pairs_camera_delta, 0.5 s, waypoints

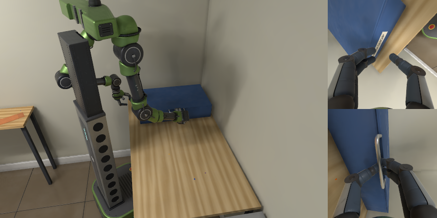R 103 13 1796, -16 -45 88, -4 -88 -47, 0, tips 0 -8 140, 12 -2 142, -12 -2 142. L -288 -57 1827, 51 44 74, -66 75 0, 30, tips 0 24 145, 12 -23 146, -12 -23 147. Base. Camera 1963, -1 -81 -59

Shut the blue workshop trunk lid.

R: position x=+1 y=+6 z=+3 rotation rx=-0.2 ry=+0.0 rz=+0.0 thumb thumb_x=+0 thumb_y=+11 thumb_z=-6 index index_x=+0 index_y=-7 index_z=-4 middle middle_x=+0 middle_y=-7 middle_z=-4 | L: position x=+0 y=+0 z=-1 grip=-1 thumb thumb_x=+0 thumb_y=+0 thumb_z=+0 index index_x=+0 index_y=+0 index_z=+0 middle middle_x=+0 middle_y=+0 middle_z=+0 | base forward=+0 left=+0 turn_left=+0.0
